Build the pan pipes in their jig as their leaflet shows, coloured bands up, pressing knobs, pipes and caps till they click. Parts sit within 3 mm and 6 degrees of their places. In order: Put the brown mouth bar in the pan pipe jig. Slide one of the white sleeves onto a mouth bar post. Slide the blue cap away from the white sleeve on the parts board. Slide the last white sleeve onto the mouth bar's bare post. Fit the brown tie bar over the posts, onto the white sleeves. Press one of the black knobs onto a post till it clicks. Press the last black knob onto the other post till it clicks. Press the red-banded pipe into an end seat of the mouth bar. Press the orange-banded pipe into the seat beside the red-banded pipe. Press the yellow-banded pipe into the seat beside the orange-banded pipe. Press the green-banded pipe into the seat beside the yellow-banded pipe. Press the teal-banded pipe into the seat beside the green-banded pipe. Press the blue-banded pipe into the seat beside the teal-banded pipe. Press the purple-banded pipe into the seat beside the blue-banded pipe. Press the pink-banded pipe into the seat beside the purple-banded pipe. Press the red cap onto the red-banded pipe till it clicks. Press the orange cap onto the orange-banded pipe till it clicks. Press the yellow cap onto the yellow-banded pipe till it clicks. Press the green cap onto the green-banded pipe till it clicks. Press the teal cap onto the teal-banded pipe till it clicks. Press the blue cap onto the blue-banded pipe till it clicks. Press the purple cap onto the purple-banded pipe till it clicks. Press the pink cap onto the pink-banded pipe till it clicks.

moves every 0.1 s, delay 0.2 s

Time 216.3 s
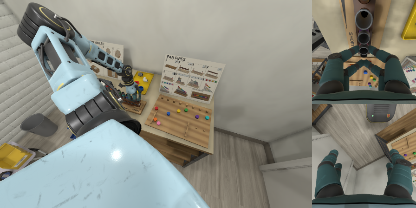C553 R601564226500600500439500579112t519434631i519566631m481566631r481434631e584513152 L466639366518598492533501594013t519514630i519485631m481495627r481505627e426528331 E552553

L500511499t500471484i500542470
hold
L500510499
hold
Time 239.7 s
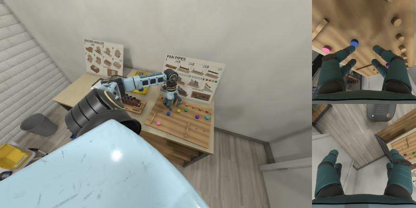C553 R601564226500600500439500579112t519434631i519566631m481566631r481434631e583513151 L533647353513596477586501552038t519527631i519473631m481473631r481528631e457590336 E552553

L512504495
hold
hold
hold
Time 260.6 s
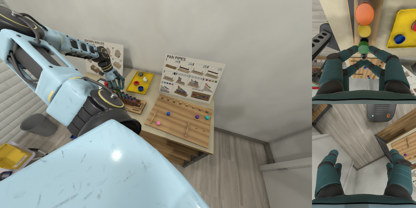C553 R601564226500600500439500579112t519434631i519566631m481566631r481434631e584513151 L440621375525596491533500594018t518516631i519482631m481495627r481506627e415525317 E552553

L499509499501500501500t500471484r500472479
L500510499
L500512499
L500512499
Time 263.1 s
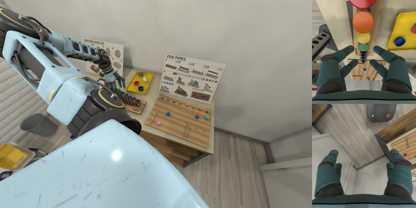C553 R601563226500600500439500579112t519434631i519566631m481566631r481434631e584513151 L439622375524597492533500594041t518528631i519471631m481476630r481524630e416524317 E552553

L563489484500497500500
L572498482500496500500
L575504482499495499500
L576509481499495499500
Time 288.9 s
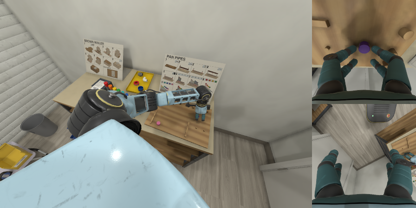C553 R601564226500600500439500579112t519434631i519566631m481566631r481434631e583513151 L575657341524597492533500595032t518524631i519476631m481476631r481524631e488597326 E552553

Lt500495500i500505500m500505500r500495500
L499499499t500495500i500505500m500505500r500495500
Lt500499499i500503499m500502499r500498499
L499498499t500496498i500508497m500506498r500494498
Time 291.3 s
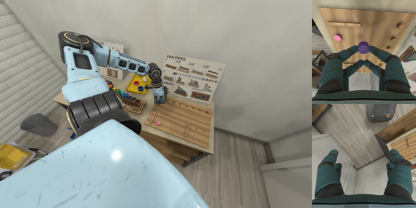C553 R601564226500600500439500579112t519434631i519566631m481566631r481434631e583512151 L507632355524597491535500594020t518517631i519481631m481493627r481507627e432540338 E552553

L418494518500499500500
L423497516
L439499512
L455500508
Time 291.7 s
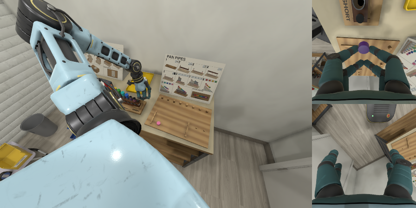C553 R601563226500600500439500579112t519434631i519566631m481566631r481434631e584513151 L477629363525596492533499594020t518517631i519481631m481493627r481507627e425522326 E552553

L474501504
hold
hold
hold
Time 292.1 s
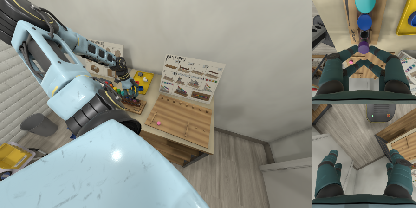C553 R601564226500600500439500579112t519434631i519566631m481566631r481434631e584513151 L462629366525596492533500594020t518517631i519481631m481493627r481507627e422522323 E552553

hold
hold
Li500516494
hold
L501500498
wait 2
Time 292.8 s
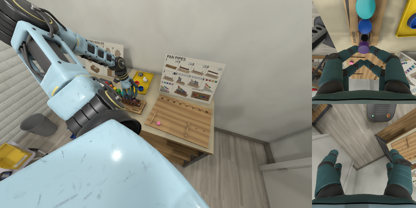C553 R601564226500600500439500579112t519434631i519566631m481566631r481434631e584513151 L462629366524597491533500594020t518517631i519481631m481493627r481507627e422522323 E552553

hold
L493501503
L487503506t500484494i500527488m500514493r500487493
L488506505t500474487i500540475m500526482r500474482
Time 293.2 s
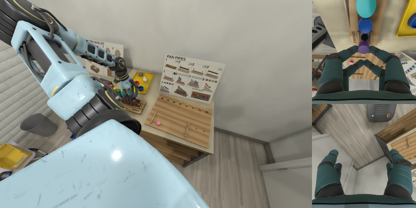C553 R601564226500600500439500579112t519434631i519566631m481566631r481434631e583513151 L461629366524597491533500594020t518517631i519481631m481493627r481507627e422522323 E552553

L493507502t500471484i500543470m500529478r500471478
L498508500t500470483i500544469m500530477r500470477
L500509500r500471478
L500510499t501471484
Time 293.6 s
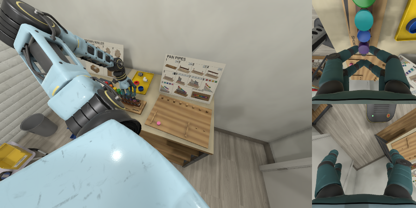C553 R601563226500600500439500579112t519434631i519566631m481566631r481434631e584513151 L459632368525597491533500594018t518516630i519482631m481495627r481505627e422524324 E552553

L500512498
L500513499
L500512499
hold
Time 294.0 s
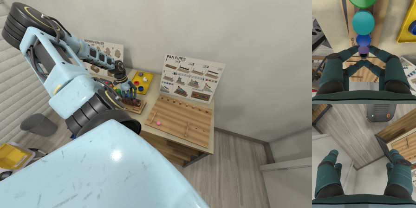C553 R601564226500600500439500579112t519434631i519566631m481566631r481434631e583513151 L459636368525597491533500594018t519516630i519482631m481496627r481505627e422526325 E552553

L500509499
hold
hold
hold
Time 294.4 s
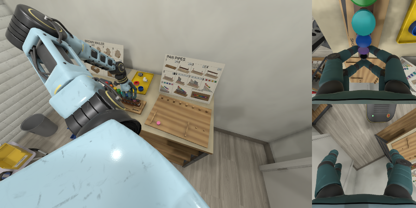C553 R601564226500600500439500579112t519434631i519566631m481566631r481434631e583513152 L459636369524597492533500594017t519516630i519482631m481496627r481505627e422528327 E552553

L499504499t500477489i500535480m500523484r500477484
L499501500t500492497i500513495m500508495r500492495
L498500500t500501500i500499500m500499500r500501500
L499499500t500503500i500497500m500497500r500503500
L499498499t500505500i500496500m500495500r500505500
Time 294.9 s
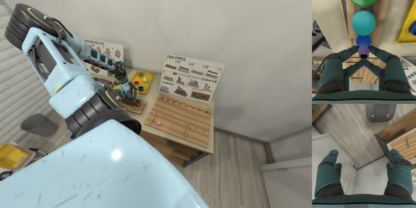C553 R601564226500600500439500579112t519434631i519566631m481566631r481434631e583513152 L459636369523597492533500594018t519516630i519482631m481495627r481505627e422527327 E552553

L499496499t500511501i500490500m500484503r500515503
L500488499i500490500m500483503r500516503
L502482497t500505501i500495500m500485503r500515503
L510483490m500491502
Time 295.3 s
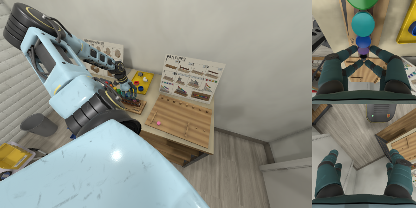C553 R601563226500600500439500579112t519434631i519566631m481566631r481434631e584512151 L459636368524597491533500594029t519522630i519477631m481489628r481511627e422527325 E552553

L522490480i500502500m500495501r500506501
L536501469m500497501
L548510459i500501500
L555517453e521499518
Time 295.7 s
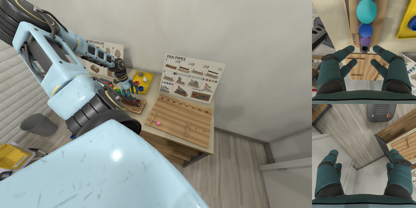C553 R601563226500600500439500579112t519434631i519566631m481566631r481434631e584512152 L464631364524597492533500594039t519527631i519472631m481474631r481526630e423521324 E552553

L558521450m500499500e529503525
L558524450e537507530
L558526450500500499500e547513534
L557528449499500499500e538528533
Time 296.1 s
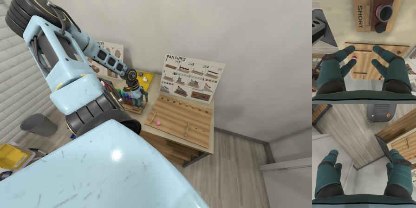C553 R601564226500600500439500579112t519434631i519566631m481566631r481434631e583512151 L482637349523597492533500594039t519527631i519472631m481473631r481527631e433522332 E552553

L554527451e516551527
L541523463e497558517
L527516478501499498500e490550508
L513509491e491532502
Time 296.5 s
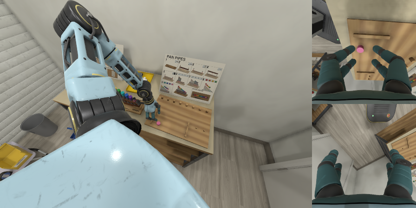C553 R601564226500600500439500579112t519434631i519566631m481566631r481434631e583513151 L501647331523597490534502594039t519527631i519472631m481472631r481527631e441536342 E552553

L505504497e494516500
Le498505500
hold
hold
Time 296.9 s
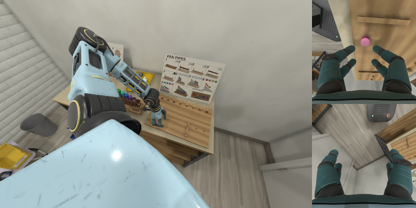C553 R601563226500600500439500579112t519434631i519566631m481566631r481434631e583513151 L507650327524597491533500594039t519527631i519472631m481472631r481527631e440543342 E552553

hold
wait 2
L499500500
hold
hold
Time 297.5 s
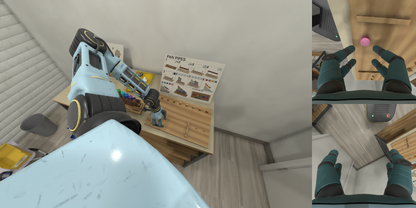C553 R601564226500600500439500579112t519434631i519566631m481566631r481434631e583513151 L507651328524597491533500594039t519527631i519472631m481472631r481527631e440544342 E552553

hold
L500509500t499497499i500504499m500504499r500497499
L500518501t499490497i500515496m500515496r500486496
L500520501500499499500t500497499i500505499m500506499r500495499
L500515500t500490497i500516495m500516495r500484496
L500508499t500503502i500495502m500495502r500505502
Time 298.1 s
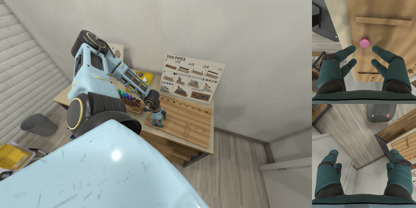C553 R601564226500600500439500579112t519434631i519566631m481566631r481434631e583513151 L507654328524597491533500594026t518521629i519479629m481479630r481521629e442547344 E552553

hold
Lt500505502i500492503
hold
Lt500501500i500498500
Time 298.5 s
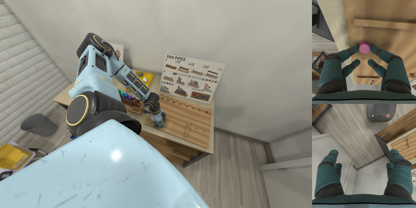C553 R601564226500600500439500579112t519434631i519566631m481566631r481434631e583513151 L507657328525596491533500595026t518522630i519480630m481481630r481520630e443548344 E552553

Lt500495500i500505500m500505500r500496501
L500500499m500505500
L501501499t500495500m500505500e509496503
Lt500495500i500505500m500505500r500495500e509498502
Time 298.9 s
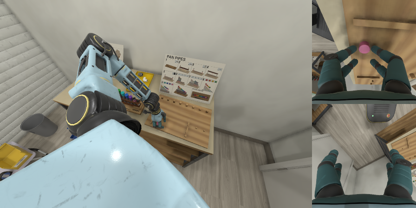C553 R601564226500600500439500579112t519434631i519566631m481566631r481434631e583513151 L507658328525596491533500595029t518522631i519477631m481478631r481523631e443548344 E552553

Lt500499500i500502500m500501500r500498500
Lt500496499i500507498m500506498r500493498
Lt500493497i500513495m500510496r500489496
L499499500t500491496i500515494m500513495r500487494
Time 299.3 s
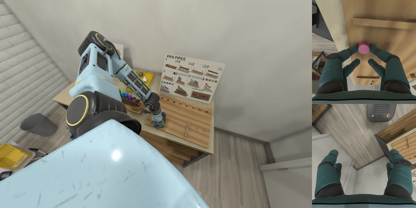C553 R601563226500600500439500579112t519434631i519566631m481566631r481434631e583512151 L508657328525596491533500595022t518519631i519481631m481483631r481518631e445546345 E552553

L499495500r500490496e504492501
L498485501t500490497i500516495m500507498r500493498
L495475503r500496499e492479494
L486467511500501500500m500503499e496459490
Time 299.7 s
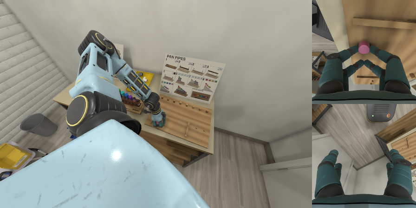C553 R601564226500600500439500579112t519434631i519566631m481566631r481434631e583513151 L507657328525596491533500595020t518518630i519482631m481494627r481507627e445546345 E552553

L475462520e508436485
L462461534501500501500e502433478
L453463545e476452470
L447467550
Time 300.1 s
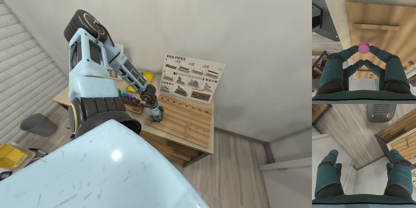C553 R601563226500600500439500579112t519434631i519566631m481566631r481434631e583512151 L500644334525596491534500594020t518517631i519482631m481494628r481507627e445526340 E552553

L445472549
L445477547
L447482545499500500500
L456488538
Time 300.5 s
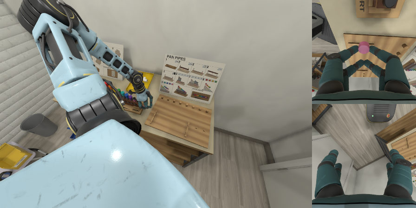C553 R601563226500600500439500579112t519434631i519566631m481566631r481434631e584513151 L482633352525596492533499594020t518517631i519482631m481494627r481507627e430520328 E552553

L467494528
L480498516
hold
hold
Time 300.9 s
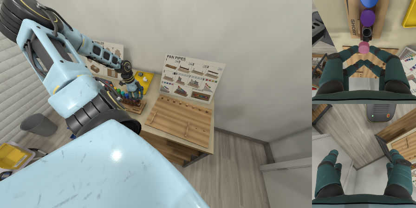C553 R601563226500600500439500579112t519434631i519566631m481566631r481434631e583513151 L470630363525596491533500594020t518517631i519482631m481494627r481507627e424522325 E552553

hold
hold
hold
L493501503
L488503506t500483494i500527487m500514493r500486493
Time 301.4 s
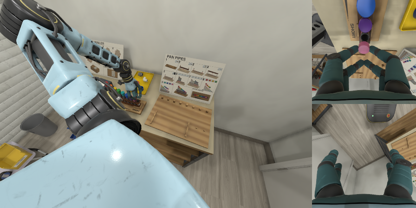C553 R601563226500600500439500579112t519434631i519566631m481566631r481434631e583512151 L468630364525596491533500594020t518517631i519482631m481494627r481507627e424522325 E552553

L488506505t500474487i500540475m500526482r500474482
L493507502t500471484i500543469m500529477r500471477
L497508500t500470484i500545468m500530477r500470477
L500509499t500471484
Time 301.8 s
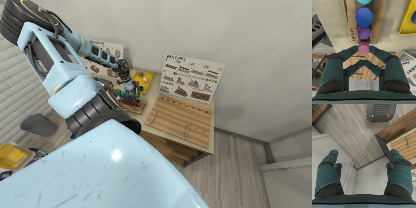C553 R601563226500600500439500579112t519434631i519566631m481566631r481434631e584512151 L465632366525596491533500594018t518516630i519482631m481495627r481505627e423523325 E552553

L500511498
L500512498
L500512499
L501511499
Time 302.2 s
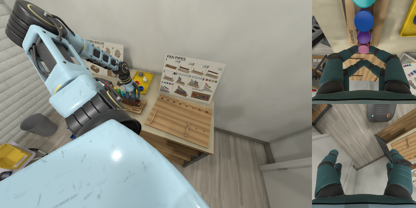C553 R601563226500600500439500579112t519434631i519566631m481566631r481434631e583512151 L465636366525596491533500594018t518516630i519482631m481495627r481505627e424526327 E552553

L501510499
hold
Li500544469
L500508499
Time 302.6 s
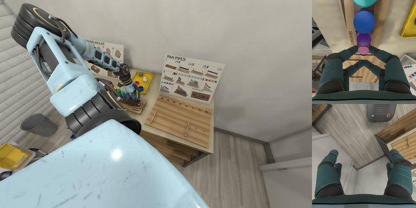C553 R601564226500600500439500579112t519434631i519566631m481566631r481434631e583513153 L465637367524597492533499594017t518516630i519482631m481495627r481505627e424527329 E552553

hold
Lt500477489i500536480m500523484r500477484
L499505499t500492497i500513495m500509495r500492495
L499501500t500501500i500499500m500499500r500501500
L499500500t500503500i500497500m500497500r500503500
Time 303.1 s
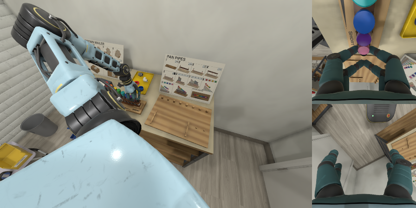C553 R601564226500600500439500579112t519434631i519566631m481566631r481434631e583513152 L465637366524597492533499594018t518516630i519482631m481495627r481505627e424527329 E552553

L499498499t500504500i500495500m500495500r500504500
L499497499t500515501i500487500m500481503r500518503
L499494498i500487500m500480504r500520504
L500485498t500508501i500493500m500482503r500518503
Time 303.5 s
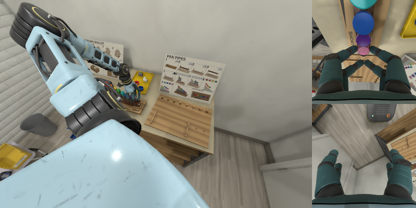C553 R601563226500600500439500579112t519434631i519566631m481566631r481434631e583512151 L465637366524597491533500594030t518522630i519476631m481489628r481511628e424527327 E552553

L502475497
L510460490m500494500r500506500
L519451480
L528448471
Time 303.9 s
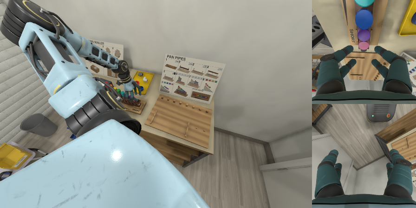C553 R601563226500600500439500579112t519434631i519566631m481566631r481434631e583512151 L466631365525597492533500594046t518531631i519469631m481472631r481528631e424524325 E552553

L533453466r500501501
L530468469
L523484476
L513495486
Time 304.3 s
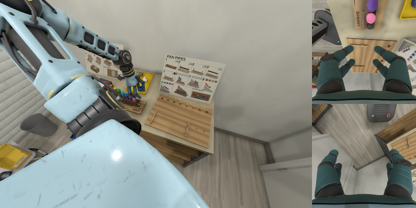C553 R601563226500600500439500579112t519434631i519566631m481566631r481434631e583512152 L475614356524597493533499594045t518530631i519469631m481470631r481530631e425511317 E552553

L506499493
hold
hold
hold
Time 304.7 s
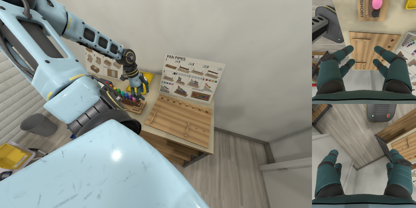C553 R601563226500600500439500579112t519434631i519566631m481566631r481434631e583512151 L480612351525597492533500594045t518530631i519469631m481470631r481531631e427508315 E552553

hold
hold
hold
hold
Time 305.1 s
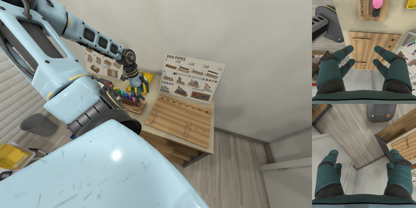C553 R601563226500600500439500579112t519434631i519566631m481566631r481434631e583512151 L480612351525597492533500594045t518530631i519469631m481470631r481531631e426508315 E552553

hold
hold
hold
hold
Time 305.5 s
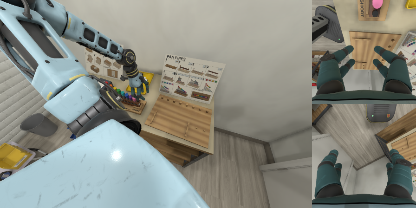C553 R601563226500600500439500579112t519434631i519566631m481566631r481434631e583512151 L480612351525597491533500594045t518530631i519469631m481470631r481531631e426508315 E552553

done
